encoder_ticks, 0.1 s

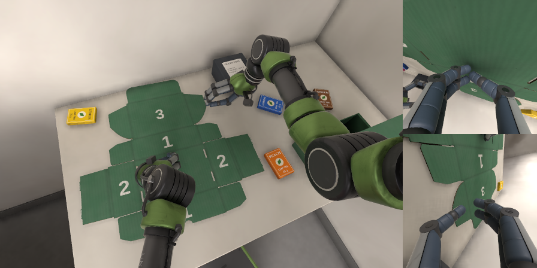R joints 25 17 69 13 -86 -92, 575 -304 65, 32 73 -60, 24 55 80, 15, tips 0 -16 145, 12 15 146, -12 15 146. L joints -42 2 81 -36 -63 -49, 494 -87 24, 41 -49 -77, 48 83 -28, 0, tips 0 6 143, 12 -7 147, -12 -7 147. Torso joints 707. Base. Camera 265 -3 636, 35 -32 -88, -57 -82 6
2335,2242,2830,2195,1070,996,15,0,-16,145,12,15,146,-12,15,146,1574,2070,2971,1634,1327,1491,0,0,6,143,12,-7,147,-12,-7,147,707,0,0,2048

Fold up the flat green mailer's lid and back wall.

2335,2242,2829,2195,1070,996,15,0,-17,145,12,16,146,-12,16,146,1575,2073,2958,1631,1336,1496,0,0,-10,136,12,5,141,-12,7,141,707,0,0,2048
